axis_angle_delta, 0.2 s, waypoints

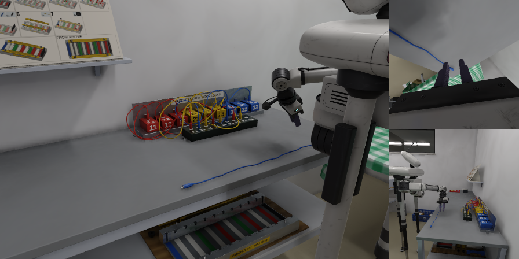R 575 -237 93, 6 -55 -83, 93 -27 25, 24. Base. Camera -209 723 511, 79 -49 -36, -52 -85 0

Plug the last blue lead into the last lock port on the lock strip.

position: -2.2 -3.5 -0.5; rotation: -0.62 0.59 0.52 10.0
